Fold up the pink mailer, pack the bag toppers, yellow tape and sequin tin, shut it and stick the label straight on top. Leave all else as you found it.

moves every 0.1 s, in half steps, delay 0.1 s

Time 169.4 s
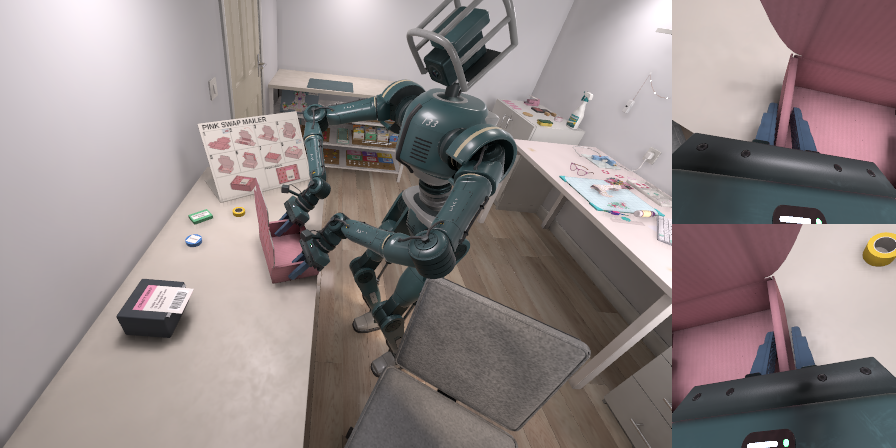C537 R465675466436573474462500593026e491601546 L484675416436572474462500593022e566608379

R496466500506500487500 L501470494503500488500
R497434501512500475535 L498440495509498476514e488446488
R495424515516500468500 L506426492513498468500e489434486
R489434537515500465500 L516426485514500467500
R481456567512500470500 L538438472512500470500
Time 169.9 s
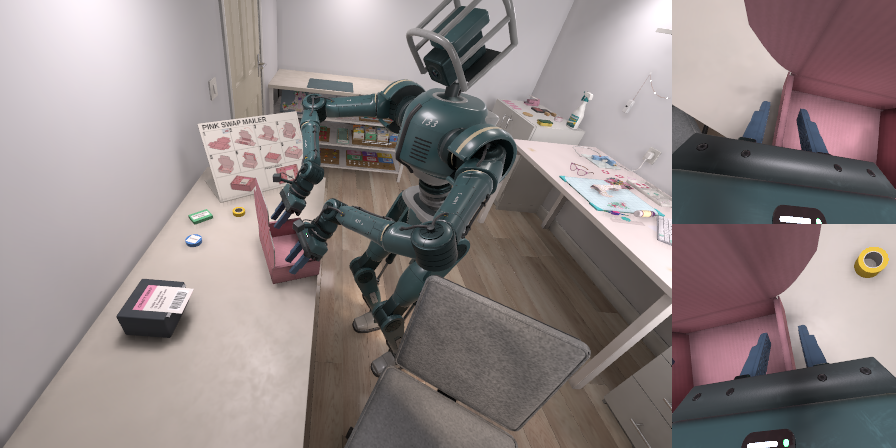C537 R464663467450584480462499593044e489590548 L485664415449583478461500592040e564599376

R473478594508500479500e507470579 L560454458509500477500
R462492604506500483500 L573464449507500481500
R450500600507500486500 L576464443506500483500
R429510575505500489500 L574466442506500483500
R406518544503500493500 L573468444506500483500
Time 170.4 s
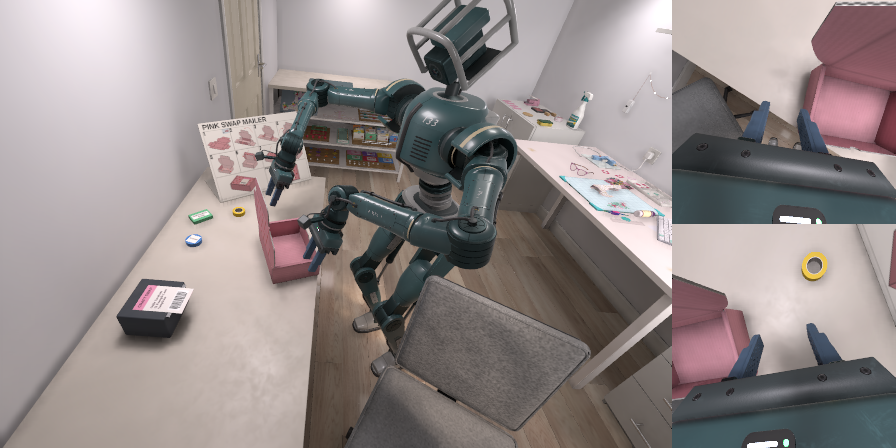C537 R455657491468594487462500593061e491582567 L500650404468594487462500592040e578588367

R393526515e491514463 L552478461506500487500
R392528499 L522492482
R420520495
R468510498
hold
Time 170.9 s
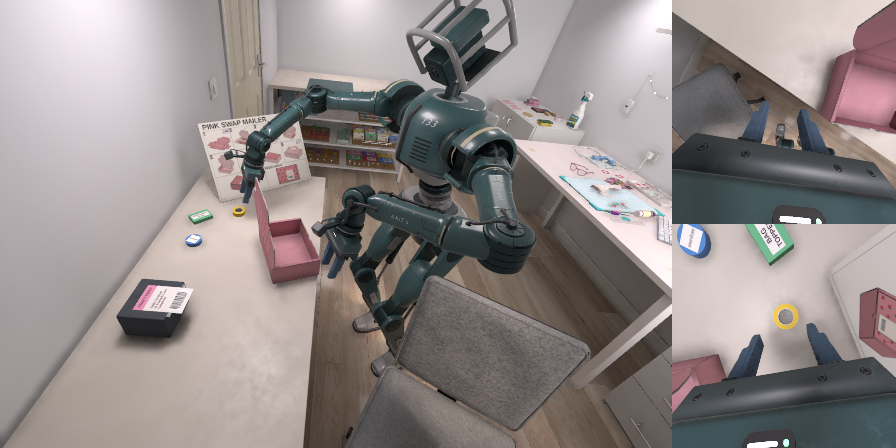C537 R430662496472595488462500593061e489587559 L511645396476597491462500593040e590585363

R501500498
hold
hold
hold
hold
hold
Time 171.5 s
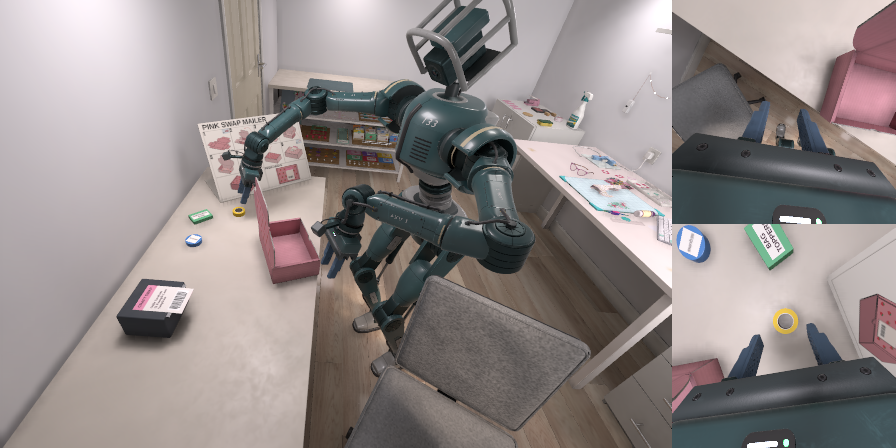C537 R429663496471595488462500592061e489588558 L511645396476597490462500593040e589585364

L500498500
R502498501 L502496501
hold
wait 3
R502500505 L499500502 B501499502
R506500512500502500500 L499500506500502500500 B502499504
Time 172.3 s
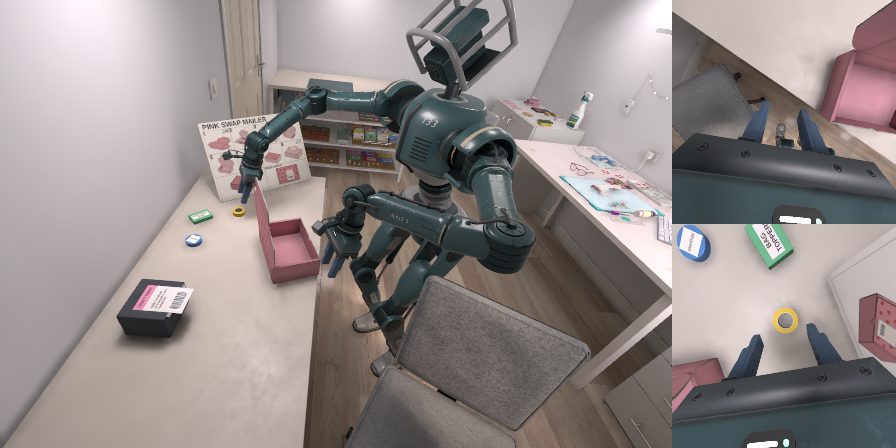C537 R429662496471595488462500592061e489587559 L512644396476597490462500593040e590585363

R507500517500504500500 L497500510500504500500 B504498508
R511500523501504498500 L497500512500504500500 B505497511
R514500529501504498500 L496502513500506500500 B507496513
R515500537500506500500 L495500515500506500500 B508496515
R518500539500508500500 L493500517500506500500 B509496518
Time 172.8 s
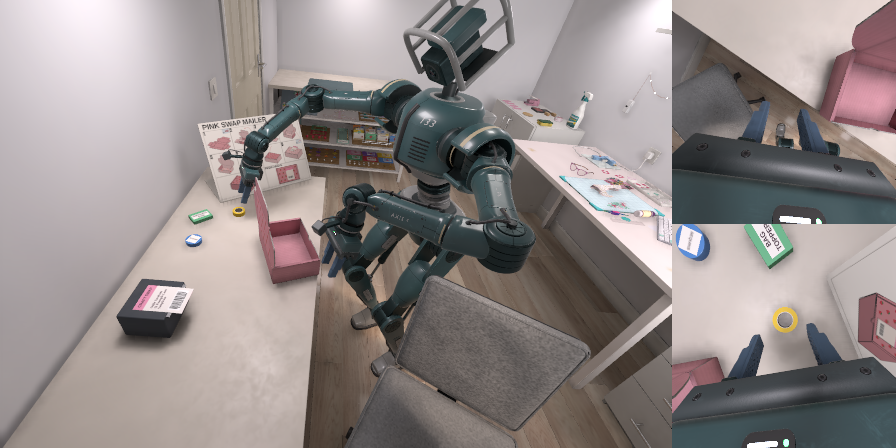C537 R429662497472595488462500592061e486587561 L512645396476597490462500593040e590585364

R521502541500508500500 L494500520500508500500e485494503 B509495520
R523502545500508500500e512488545 L495500522500510500500 B510494521
R525500549500508500500 L493500524500508500500 B510494522
R525498548500510500500 L493500524500508500500 B511495523
R525500546500510500500 L494500522500510500500 B511495523
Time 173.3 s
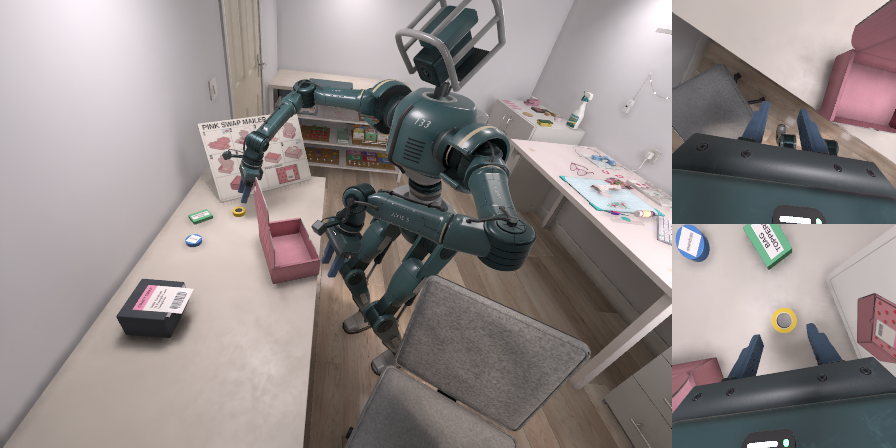C537 R429662497471595488462500592061e478584565 L512644396476597490462500593040e590585365

R523500546500508500500 L493502522500510500500 B511494522
R522502546501508498500 L493500522500508500500 B510494521
R521502544501508498500 L494500523500508500500 B509495520
R521500540500508500500 L494500518500508500500 B508495518
R518498536500506500500 L495500516500506500500 B508496516
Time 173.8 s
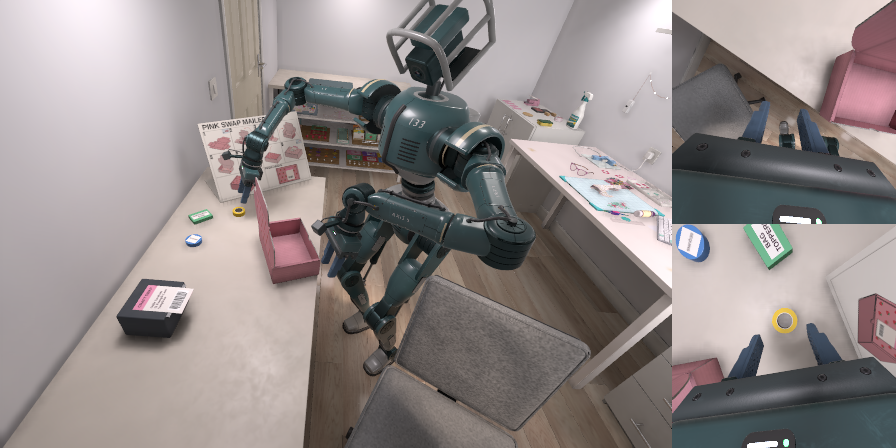C537 R429662496472595488462500592061e469584568 L512644396476597490462500593040e591586366

R514500531500506500500 L496500515500504500500 B507496514
R512502524 L496500512500504500500 B506497512
R511500519500504500500 L497500508500504500500 B504498509
R506500512 L499500504 B503499506
R503500505 L500500503
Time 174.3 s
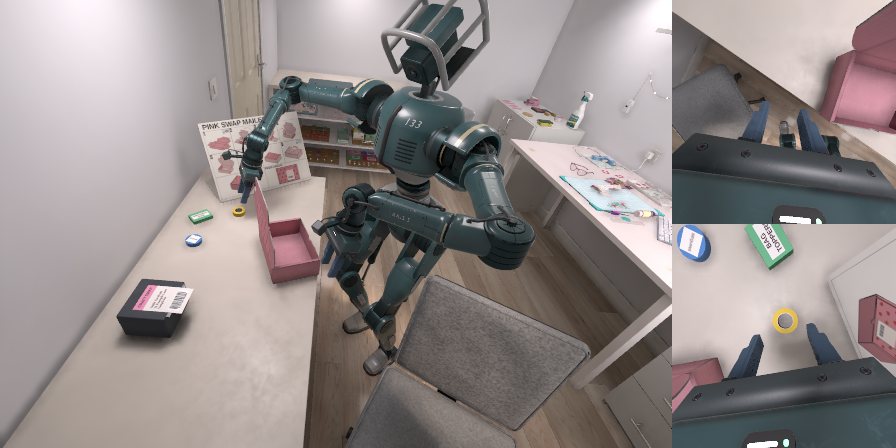C537 R429662496471595488462500592061e465584570 L512644396476597490462500592040e591586367

Re498492496
hold
R498498499
hold
hold
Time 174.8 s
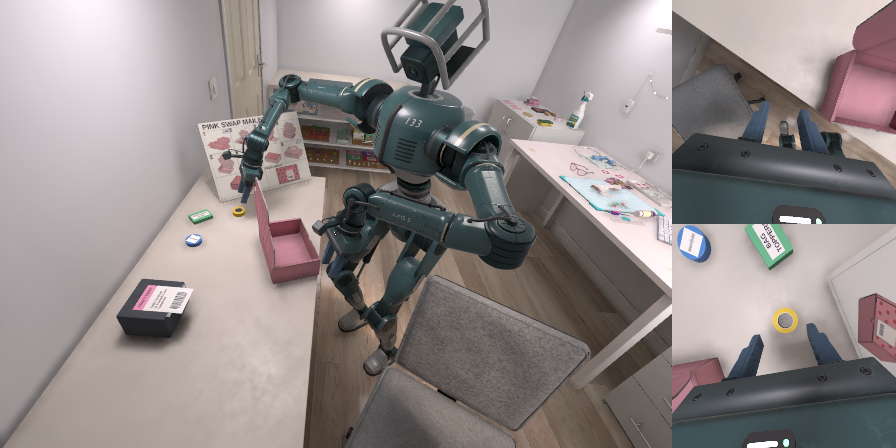C537 R429662496471595488462500592061e465582569 L512645396476597490462500592040e591586367

hold
R491536498500498500500 L500500500
R481572495
R479580493
R482564493
R490536497
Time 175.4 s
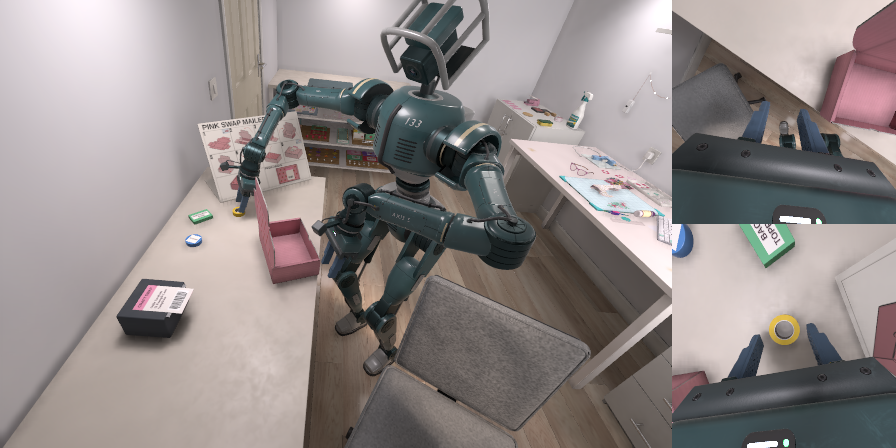C537 R425676495472595488461500592061e463589563 L512645396476597490462500592040e591586367

R497512497
hold
R500500500500500500497
hold
R500500500500500500497
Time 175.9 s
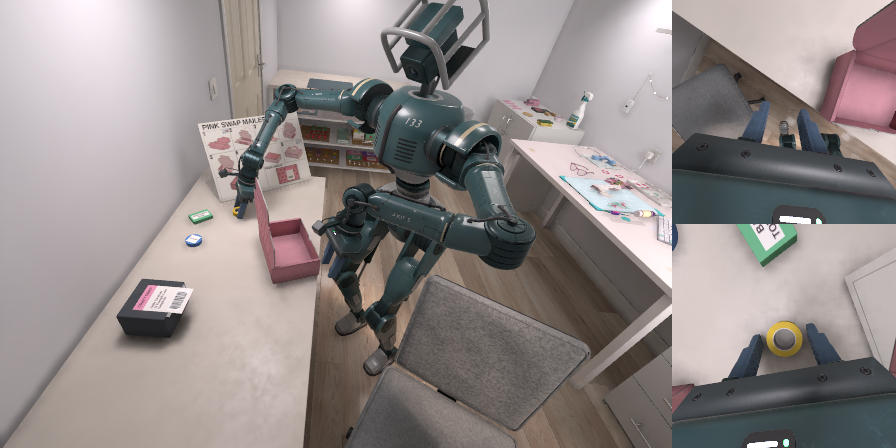C537 R425679494471595488461500592058e462590562 L512645396476597490462500592040e591586367

hold
R500500500500500500497
hold
R500500500500500500497
hold
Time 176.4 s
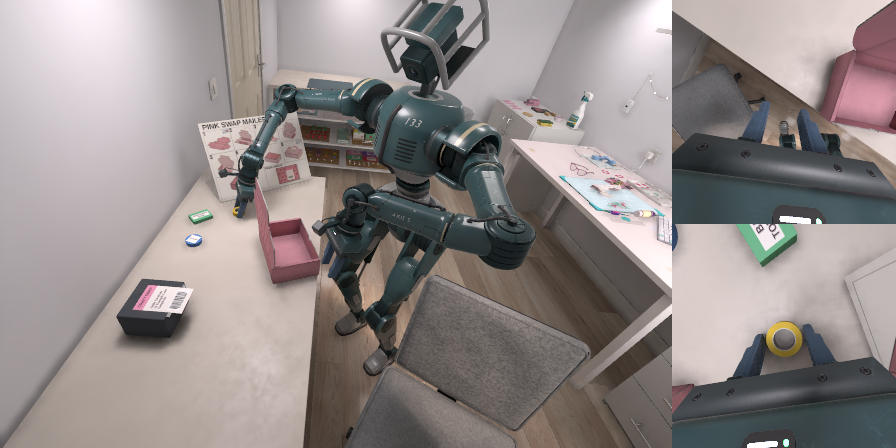C537 R425679495471595488461500592052e462590562 L512645396476597490462500592040e591586367

R500500500500500500497
hold
R500500500500500500497
hold
R500500500500500500497
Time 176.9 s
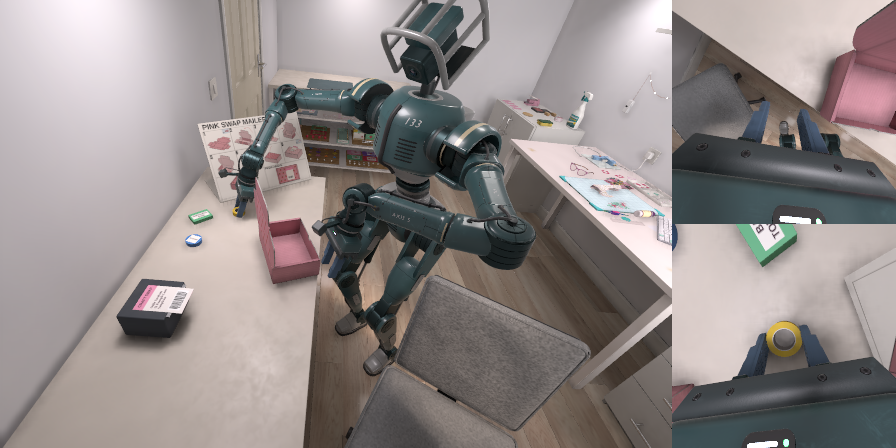C537 R425679495471595488461500592043e462590562 L512645396476597490462500592040e591586367

hold
R502494501500500500497
R506472502
R507448504e503472515
R509438505
R509442505
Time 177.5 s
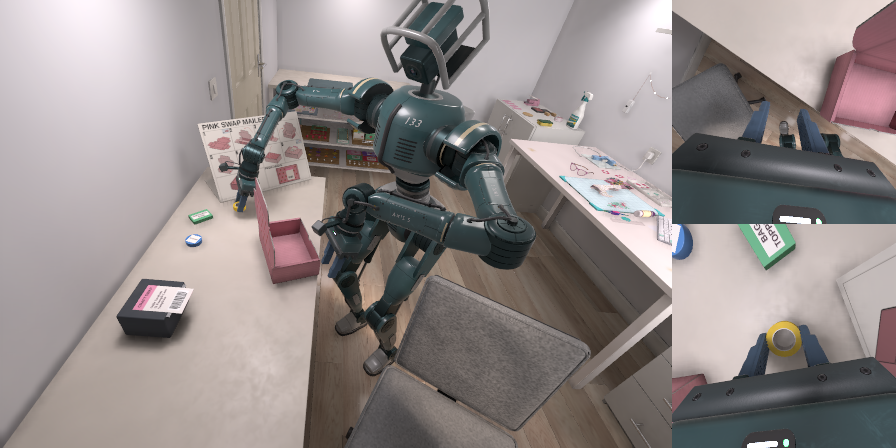C537 R426671495471595488461500592043e463587565 L512644396476597490462500592040e591586367

R506464502
hold
hold
hold
R550482505
R600464508
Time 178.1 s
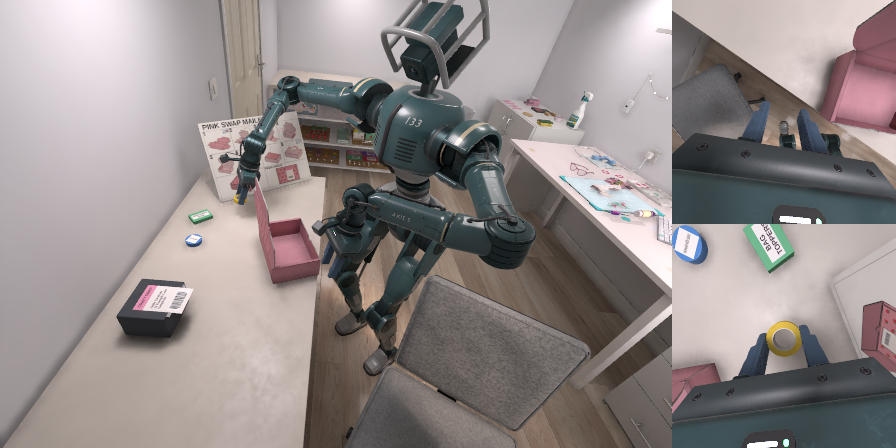C537 R427665495471595488461500592043e464584568 L512645396476597490462500592040e591585367

R618460499
R615466481e497488497
R600478448500500500497
R585490417
R573500397
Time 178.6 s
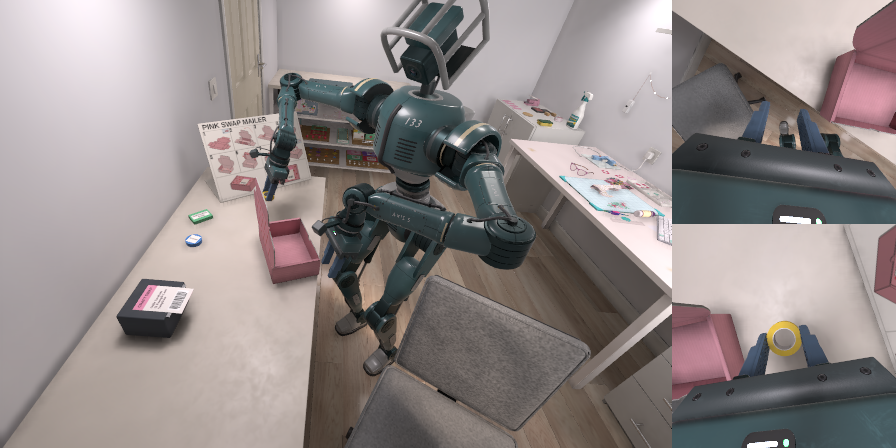C537 R455657491471595488461500592042e464581569 L512645396476597490462500592040e591586367

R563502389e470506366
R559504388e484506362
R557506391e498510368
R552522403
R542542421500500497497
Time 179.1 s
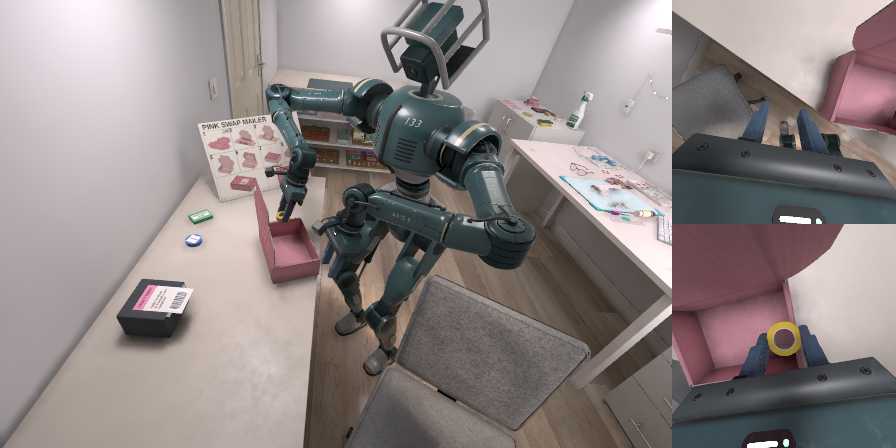C537 R472657462471595488461500592042e458584533 L512645396476596490462500592040e591586367

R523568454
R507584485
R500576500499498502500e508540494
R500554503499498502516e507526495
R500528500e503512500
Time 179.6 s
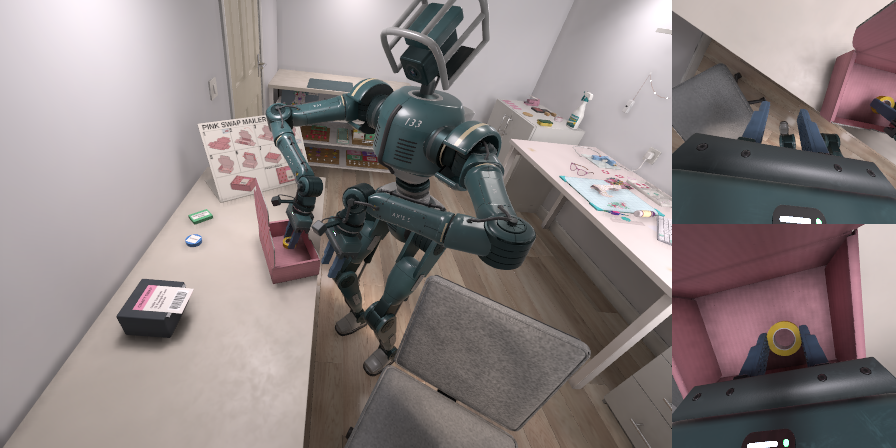C537 R478675451472595488461500592042e462595519 L512644396476597490462500592040e591586367

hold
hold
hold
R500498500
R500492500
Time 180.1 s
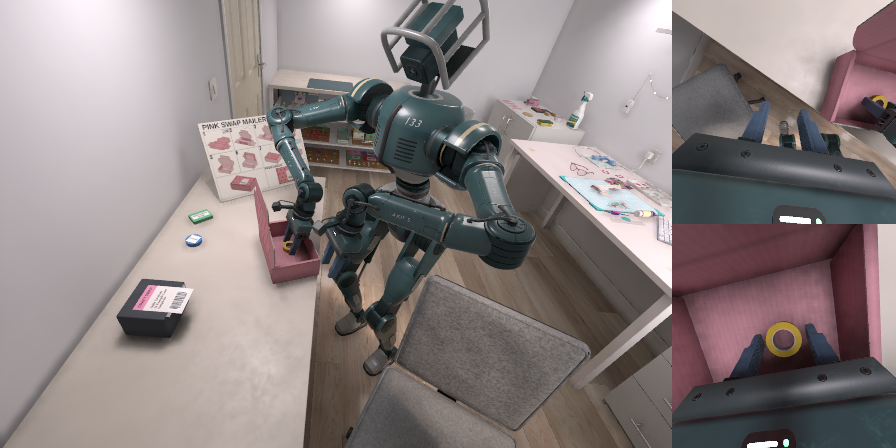C537 R478678451471595488460500592058e462597519 L512645396476597490462500592040e591586367

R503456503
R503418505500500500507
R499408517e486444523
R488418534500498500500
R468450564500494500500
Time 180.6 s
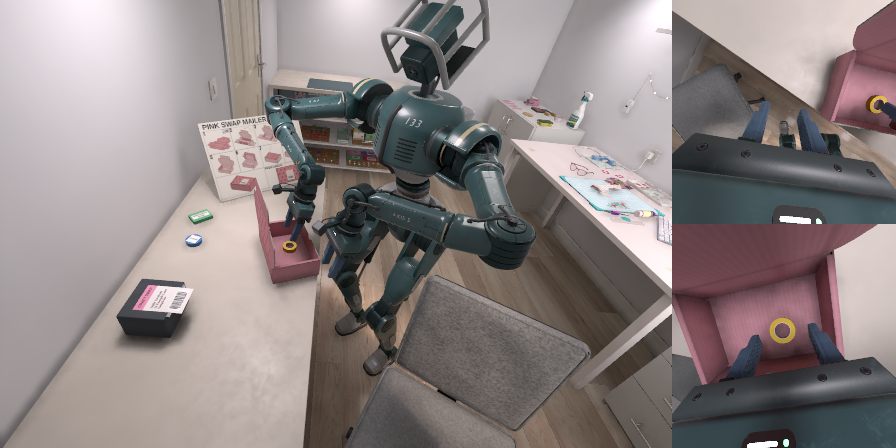C537 R478662453471595487460500592065e460589522 L512645396476597490462500592040e591586367

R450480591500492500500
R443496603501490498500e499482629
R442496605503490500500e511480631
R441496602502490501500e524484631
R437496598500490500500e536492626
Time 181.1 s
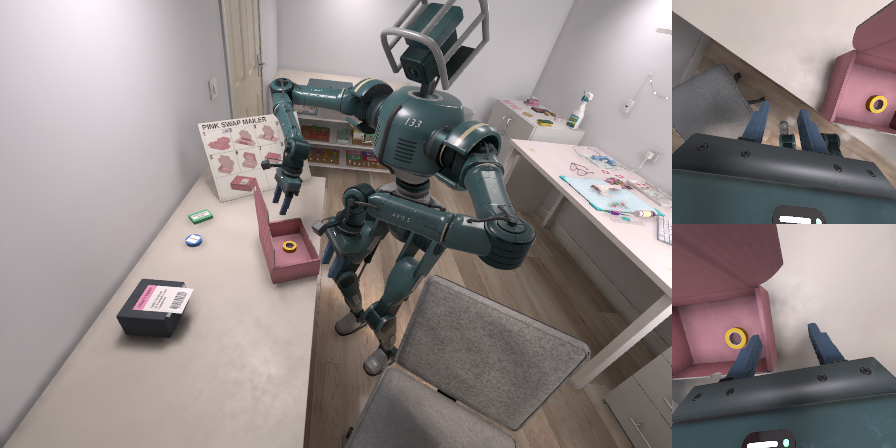C537 R465656479473595485453500588065e459582552 L512645396476597490462500592040e591586367

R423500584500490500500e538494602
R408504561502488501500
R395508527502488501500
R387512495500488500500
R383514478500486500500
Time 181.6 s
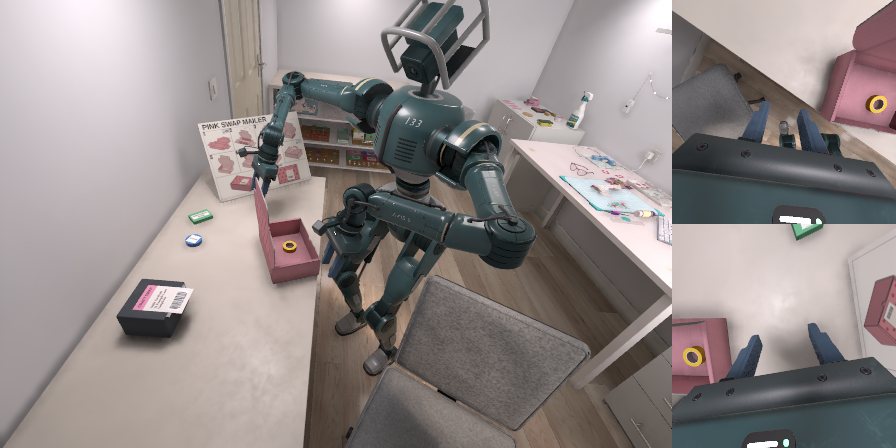C537 R440657494475595482443500582065e467581574 L512645396476596490462500592040e591586367

R384514474502486501500e475502446
R385512472502486501500e474502434
R385512472500486500500
R387514474500488500500
R395514476499488502500
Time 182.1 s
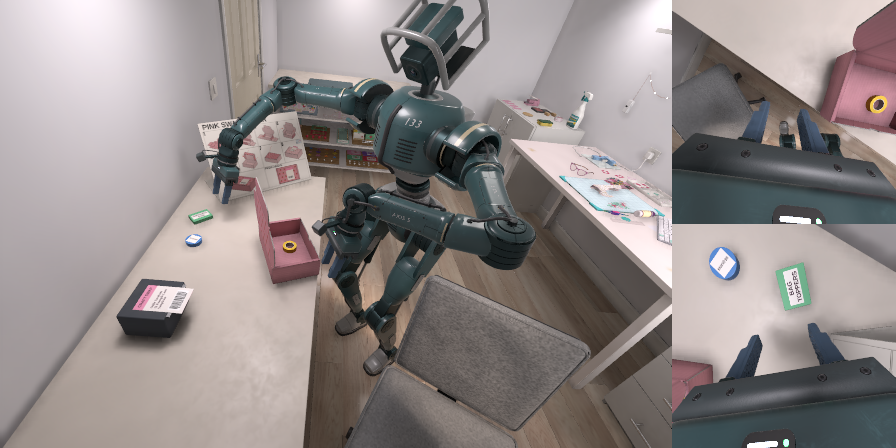C537 R409661488478595479433500575065e461582560 L512645396476596490462500592040e591586367

R434510482
R478504492
hold
hold
hold
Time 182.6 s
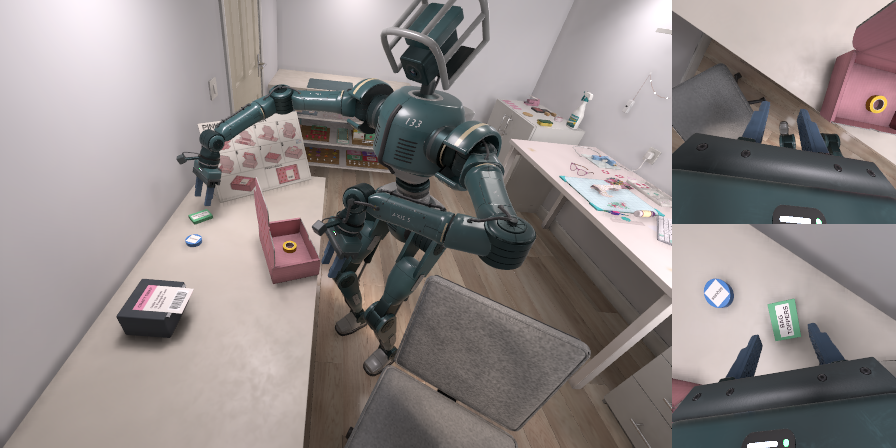C537 R397662485478595478430500572065e459587549 L512644396476596490462500592040e591586367

hold
hold
R492538494500502500500
R486574486
R484582482501502498500
R486566486
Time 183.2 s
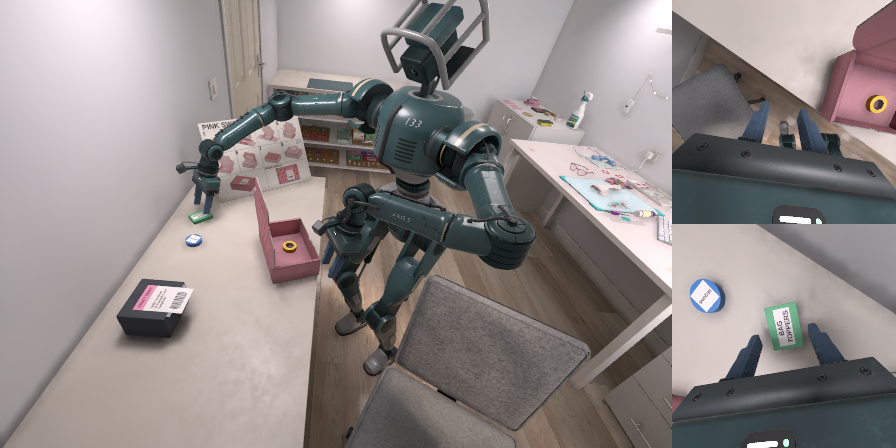C537 R395672483478595479431500572065e459592544 L512645396476597490462500592040e591586367

R494536492
R498512499
hold
R500502500500500500497
hold
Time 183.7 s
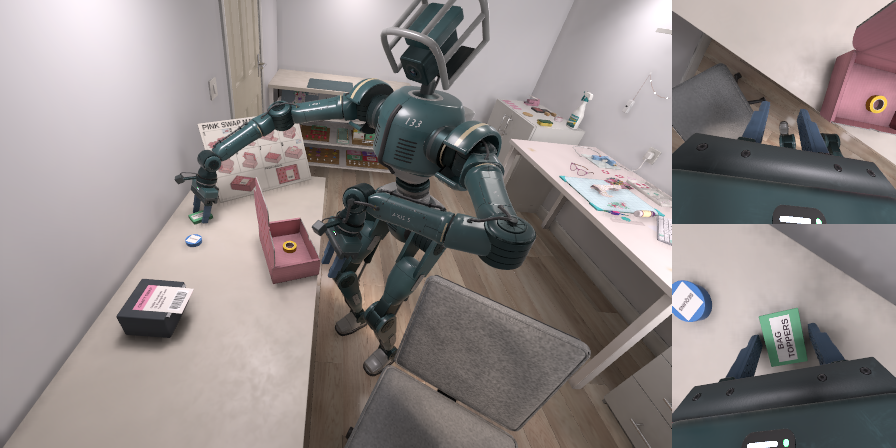C537 R393679482478595479431500573065e460598537 L512645396476596490462500592040e591586367

R501500498500500500497
hold
R500500500500500500497
hold
R500500500500500500497
